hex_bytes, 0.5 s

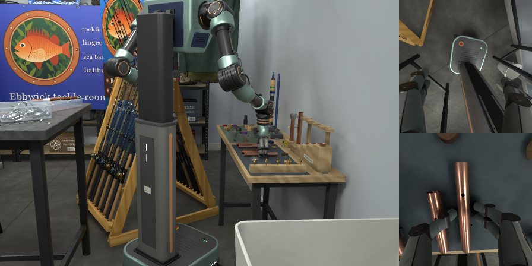R 317 479 1658, 0 100 0, 7 0 -100, 31, tips 0 -25 145, 12 23 146, -12 23 146. L -192 381 1950, 9 97 -20, 85 -19 -50, 126, tips 0 75 145, 12 -74 147, -12 -74 147. Base. Camera 496, 0 22 97, 100 -1 0

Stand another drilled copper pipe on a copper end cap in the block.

800800800800800800DEA8008288008007C18008007A5800800800800800800800000800800800800800800800800800800800800
